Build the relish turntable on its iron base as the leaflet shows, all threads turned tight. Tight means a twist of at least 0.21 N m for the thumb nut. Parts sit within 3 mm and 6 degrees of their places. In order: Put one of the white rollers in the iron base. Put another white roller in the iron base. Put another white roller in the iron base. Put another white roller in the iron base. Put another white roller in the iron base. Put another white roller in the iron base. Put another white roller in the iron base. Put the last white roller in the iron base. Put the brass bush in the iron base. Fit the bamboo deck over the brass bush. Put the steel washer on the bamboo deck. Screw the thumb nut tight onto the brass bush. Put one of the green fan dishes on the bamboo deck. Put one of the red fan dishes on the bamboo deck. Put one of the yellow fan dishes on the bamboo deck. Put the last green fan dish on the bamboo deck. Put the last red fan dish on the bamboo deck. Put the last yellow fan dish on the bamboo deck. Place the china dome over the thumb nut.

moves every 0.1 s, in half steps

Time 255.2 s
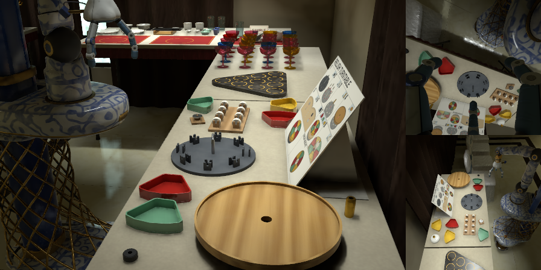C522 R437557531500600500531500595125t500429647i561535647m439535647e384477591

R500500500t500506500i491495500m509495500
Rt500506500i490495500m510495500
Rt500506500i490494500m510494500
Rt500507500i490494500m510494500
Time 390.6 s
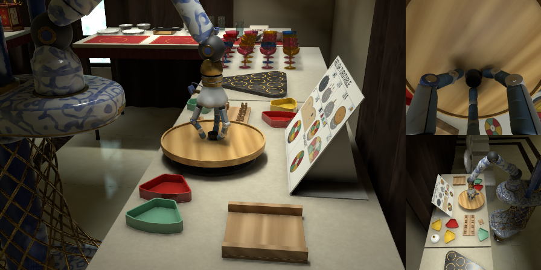C522 R506620545500600499595500532042t500471647i525514647m475514646e460492557

R500500500502390500500
R500500500502390500500
R500500500500392500500
R500500500500392500500
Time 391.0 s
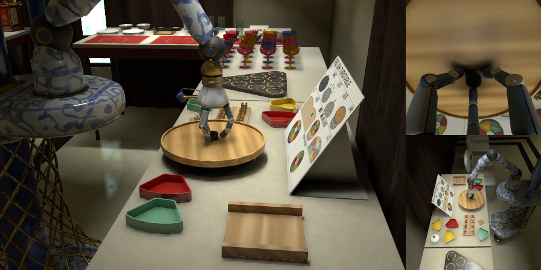C522 R506621545500600500550500587042t500471647i525514647m475514646e459492549

R498500500500390500500e497502468
R500500500502398500500t500503500i497499500m502499500
R500500502502438500500t500509500i492496500m507497500
R500500500500478500500t500512500i490494500m510495501
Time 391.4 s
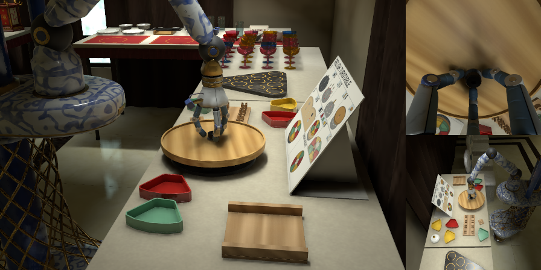C522 R506621545500600500474500597037t500474647i523513647m477513646e458492542

Rt500503499i496497499m504498499
Rt500509496i488493494m512493495
Rt500515492i481489489m518490489
R500498500500508500500t500518491i478488487m520488488
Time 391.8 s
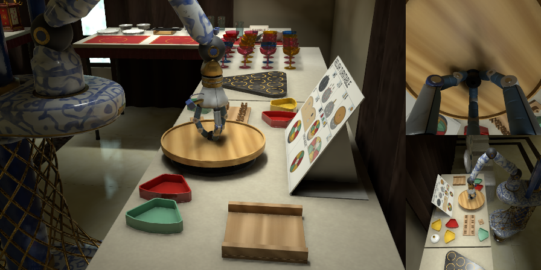C522 R506621545500600500472500596024t500480646i517510646m483510646e458492542

R500498500500546500500t500517492
R500498500500588500500
R500498500500608500500t500517492i479487487m520488488
R500498500500612500500t500519491i477486486m522487487
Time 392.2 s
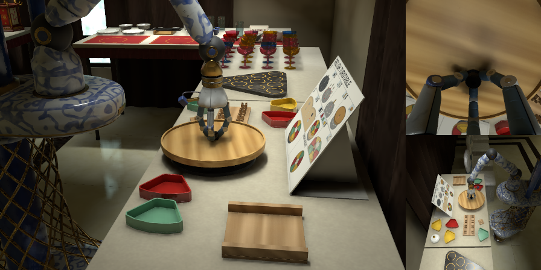C522 R506621545500600500526500597023t500480646i517510646m483510645e459492547

R500498500498612500500
R500498500498610500500
R500498500500610500500t500518491i476487485m521486487e503502544
R500498500500610500500
